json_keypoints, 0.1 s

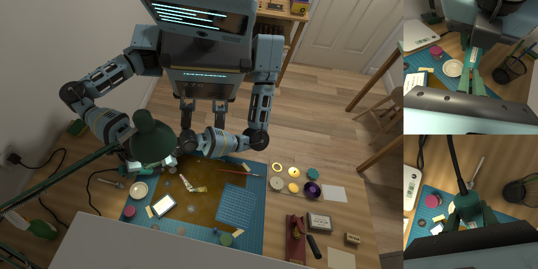R 495 -290 886, 13 -32 -94, -91 -40 1, 45. L 461 -213 884, 34 -80 -50, -92 -40 1, 9. Base. Camera 880 13 1760, -56 -1 -83, -6 100 3
{"right": {"points": [479.0, -251.0, 998.4, 524.3, -276.5, 885.5, 465.1, -302.6, 886.2]}, "left": {"points": [420.2, -117.3, 944.0, 448.0, -218.6, 884.3, 474.2, -207.2, 884.0]}, "base": [0.0, 0.0, 0.000]}

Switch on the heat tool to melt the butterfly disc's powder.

{"right": {"points": [479.2, -251.7, 999.7, 519.9, -279.0, 886.8, 469.9, -301.2, 887.4]}, "left": {"points": [419.8, -116.6, 943.8, 451.6, -215.9, 883.6, 469.9, -207.9, 883.4]}}
